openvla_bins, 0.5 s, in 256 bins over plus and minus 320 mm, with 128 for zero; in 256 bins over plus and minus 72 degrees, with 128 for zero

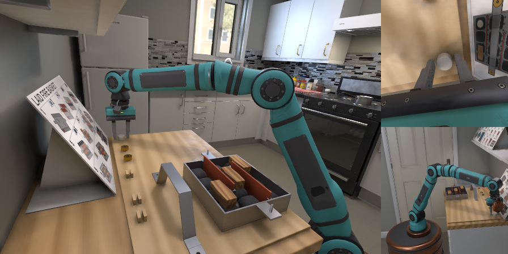R -292 35 845, -8 94 32, -91 6 -41, 40. Camera 355, 7 -94 -32

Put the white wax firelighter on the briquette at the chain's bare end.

128 128 128 128 128 128 78
